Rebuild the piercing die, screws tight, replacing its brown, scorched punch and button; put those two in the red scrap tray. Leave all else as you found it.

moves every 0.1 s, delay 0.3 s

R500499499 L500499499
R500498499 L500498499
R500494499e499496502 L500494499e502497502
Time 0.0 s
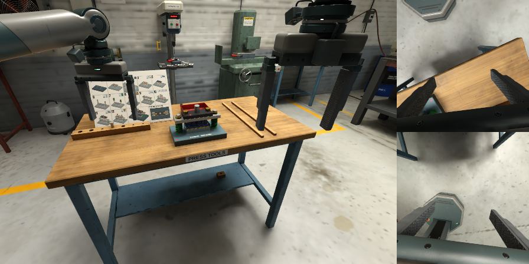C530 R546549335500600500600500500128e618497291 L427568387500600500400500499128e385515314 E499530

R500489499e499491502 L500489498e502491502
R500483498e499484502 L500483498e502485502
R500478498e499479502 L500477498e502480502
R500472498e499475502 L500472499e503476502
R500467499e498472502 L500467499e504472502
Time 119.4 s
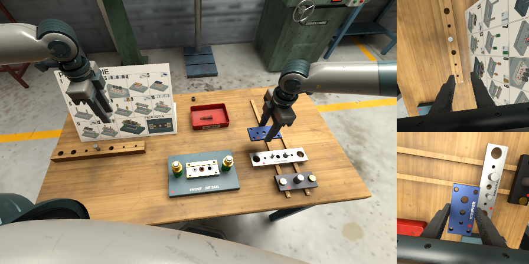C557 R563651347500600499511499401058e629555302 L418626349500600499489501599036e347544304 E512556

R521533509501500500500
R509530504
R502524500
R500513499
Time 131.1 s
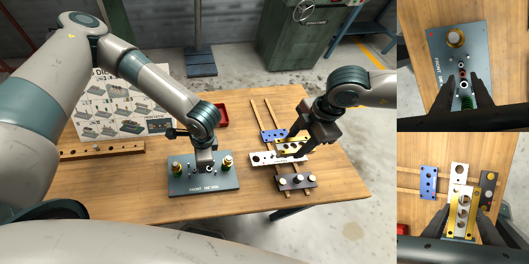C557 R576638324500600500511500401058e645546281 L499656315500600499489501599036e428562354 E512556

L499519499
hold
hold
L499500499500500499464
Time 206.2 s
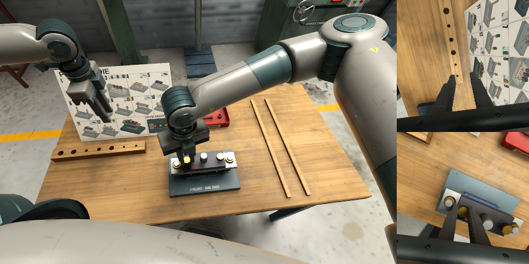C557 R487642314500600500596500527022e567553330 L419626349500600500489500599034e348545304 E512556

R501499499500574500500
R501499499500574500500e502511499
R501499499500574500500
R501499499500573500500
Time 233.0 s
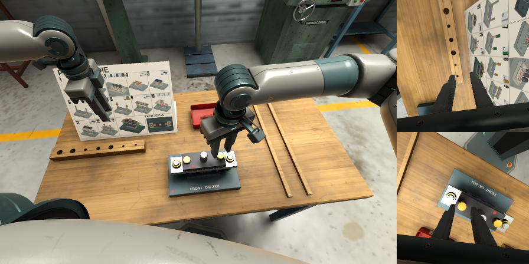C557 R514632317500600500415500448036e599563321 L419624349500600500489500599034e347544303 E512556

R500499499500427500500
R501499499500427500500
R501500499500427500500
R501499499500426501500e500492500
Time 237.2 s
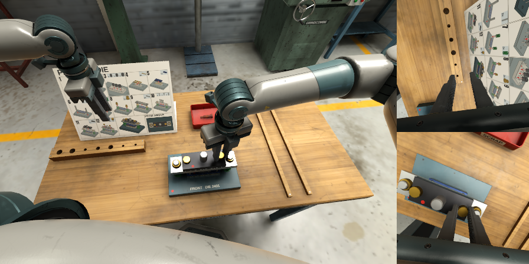C557 R515640317500600500597500525023e599561321 L419624349500600500489500599034e348543304 E512556

R501500499500573500500
R501500499500573500500
R501500499500574500500e501514497
R501500499500574500500
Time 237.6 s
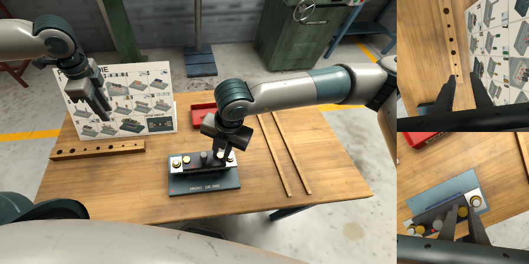C557 R515640317500600500584500446023e599567321 L419624349500600500489500599034e348543304 E512556

R501500499500574500500
R501500499500574500500
R501500499500574501500
R501500499500574501500
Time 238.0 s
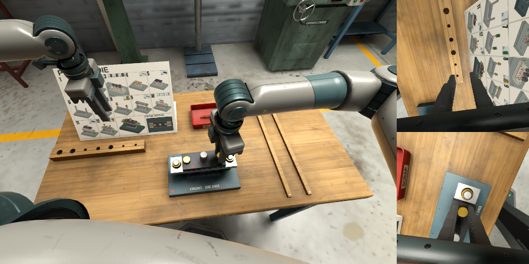C557 R515641317500600500517500401023e599572320 L419624349500600500489500599034e348543304 E512556

R501500499500573500500
R501500499500573500500
R501500499500573500500e500518495
R501500499500574500500 Le500504501
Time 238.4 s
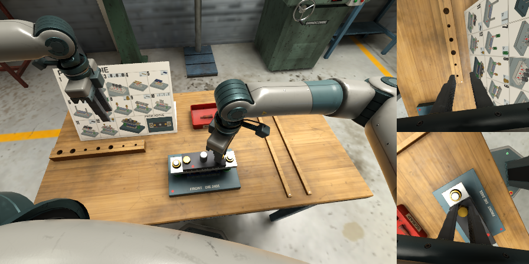C557 R515641317500600500438500421023e599578318 L419624349500600500489500599034e348543304 E512556

R501500499500574500500
R501500499500574500500
R500500499500574500500
R500500499500570500500
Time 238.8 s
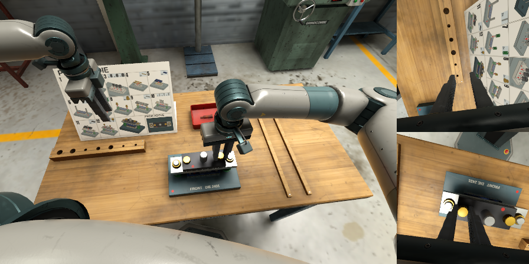C557 R515641317500600500400500492023e599584317 L419624349500600500489500599034e348543304 E512556

R501500499500550500500
R501500499501528500500
hold
hold
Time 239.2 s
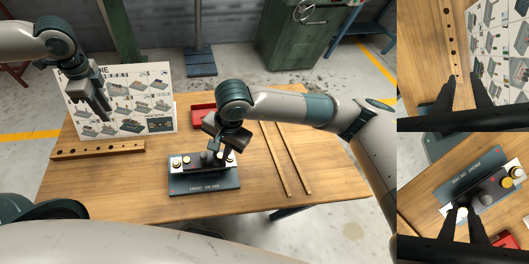C557 R515641317500600500426500567023e597591315 L419624349500600500489500599034e347544304 E512556

hold
hold
R501499499500500500510
R501499499500500500509
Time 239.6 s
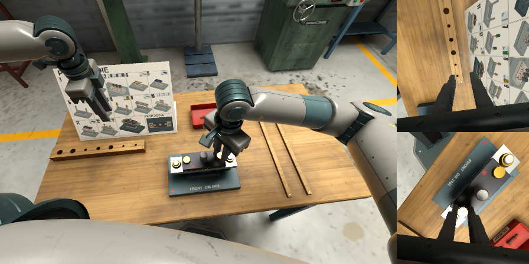C557 R515641317500600500437500578023e597593314 L419625349500600500489500599034e347544304 E512556

hold
R500499498
R500499498501488500500e504480507
R500499498501467500500e508455514
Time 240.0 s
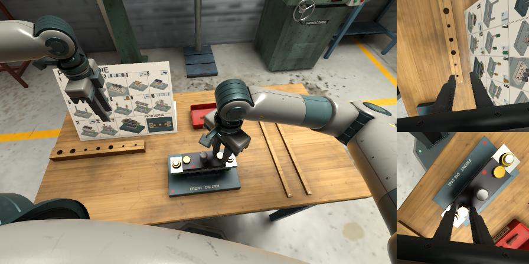C557 R515641317500600500437500578032e597593314 L419624349500600500489500599034e347544304 E512556

R501499499500446500500e509449515
R501499499500435500500
R501499499499430500500
R501499498500429501500
R501499499500429501500e502481503
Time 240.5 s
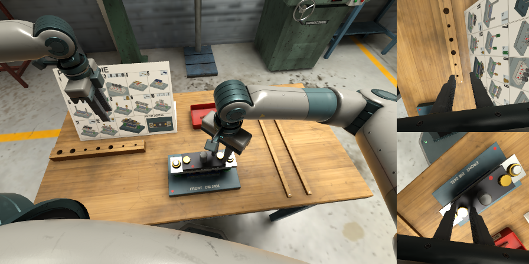C557 R514641317500600501418500557032e598583317 L418624349500600500489500599034e347544304 E512556

R501499498500429501500
R501499499500429500500
R501499499500429500500
R501499499500429500500
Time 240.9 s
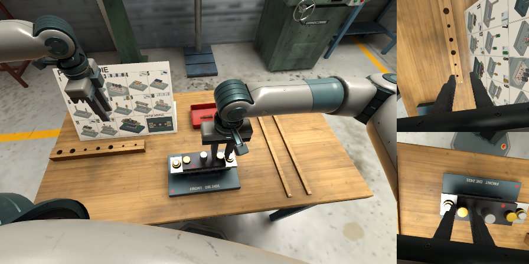C557 R515641317500600500402500481032e599576319 L419624349500600500489500599034e347544303 E512556

R501499499500429500500
R501499499500429500500e500484503
R500499498500429500500
R501499498500429500500
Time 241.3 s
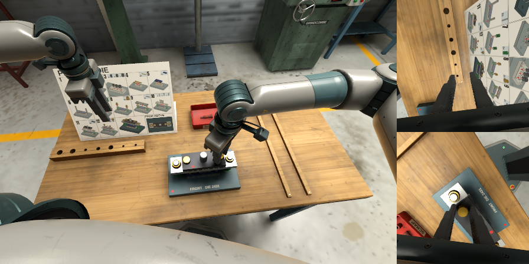C557 R515641317500600500445500417032e599570320 L418625349500600500489500599034e347544304 E512556

R500499498500429500500
R501499499500429500500e500486502
R501499499500428500500
R501499499500428500500
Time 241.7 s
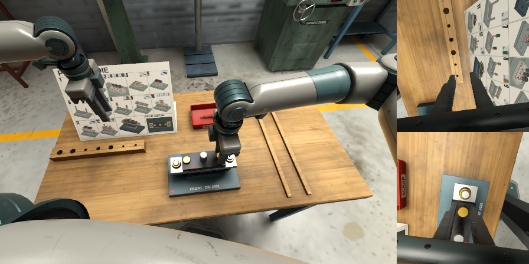C557 R515641317500600500522500402032e599565321 L418625349500600500489500599034e347544304 E512556

R501499498500429500500
R501499499500429500500e498486502
R501499499500429500500
R500499499500429500500
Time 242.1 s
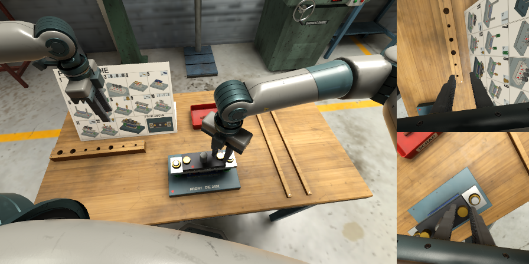C557 R515641317500600500585500448032e598561322 L418625349500600500489500599034e347544304 E512556

R501499499500429500500
R501499498500429500500e497485502
R501499499500429500500
R501499499500441500500
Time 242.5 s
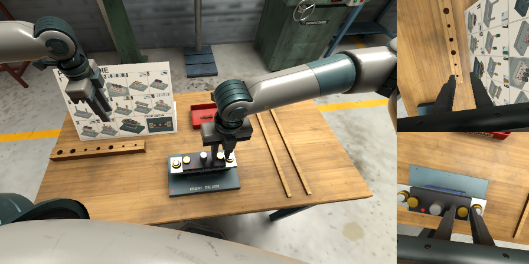C557 R515641317500600500597500525032e598557322 L419625349500600500489500599034e347544304 E512556

R501499499500462500500
hold
hold
hold
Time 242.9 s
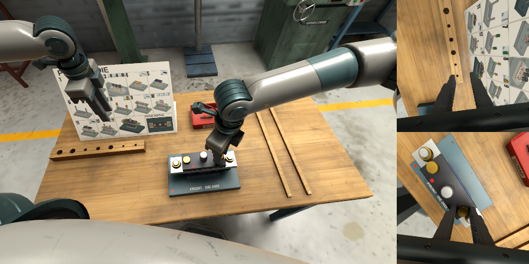C557 R515641317500600500551500586032e597552323 L419624349500600500489500599034e347544304 E512556

hold
R500499498501500500468
hold
hold
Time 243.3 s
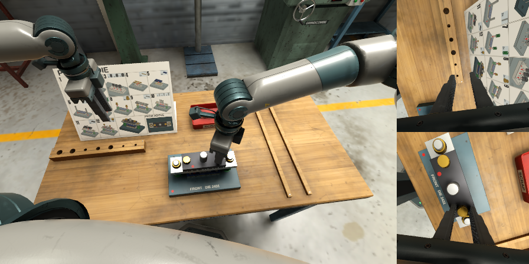C557 R515641317500600500537500593032e596551323 L419624349500600500489500599034e347544303 E512556

hold
R501499499500504500500
R501499499500523500500
R501499499500545500500
R501499499500563500500
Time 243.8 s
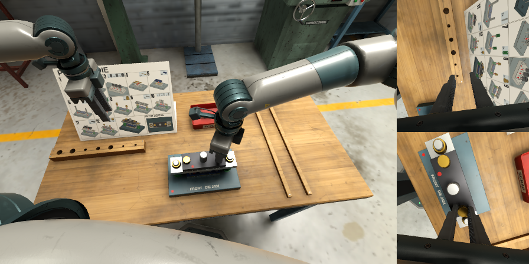C557 R515641317500600500537500593023e596551323 L418624349500600500489500599034e347544303 E512556

R501499499500570500500e502511499
R501499499500573500500
R501499499500573500500
R501499499500574500500
